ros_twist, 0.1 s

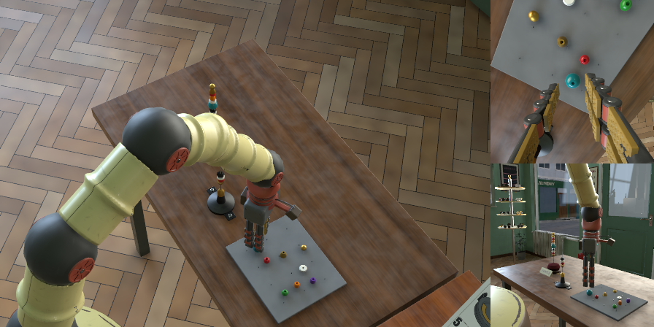R 582 -100 75, 0 1 -100, -99 -16 0, 37. Camera -192 -575 1602, 49 33 -81, 58 -82 2

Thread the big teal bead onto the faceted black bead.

twist: {linear: {x: -0.002, y: 0.005, z: -0.050}, angular: {x: 0.00, y: 0.00, z: 0.00}}
gripper: {position: 0.037}
